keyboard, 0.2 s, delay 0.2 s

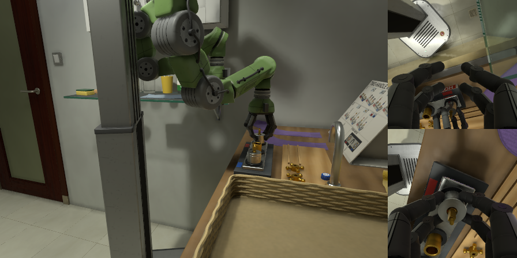R 251 272 898, -1 100 0, 100 1 9, 20, tips 19 -18 145, 18 17 145, -18 18 146, -18 -19 146. L 94 155 1028, 0 100 0, 64 0 77, 24, tips 18 20 147, 18 -20 147, -18 -20 147, -18 20 147. Base. Camera 345, 0 26 97, 100 1 0

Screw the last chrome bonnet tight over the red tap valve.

R> a1 q6 thumb 0 -5 1 index 0 7 2 middle 0 8 2 ring 0 -9 3
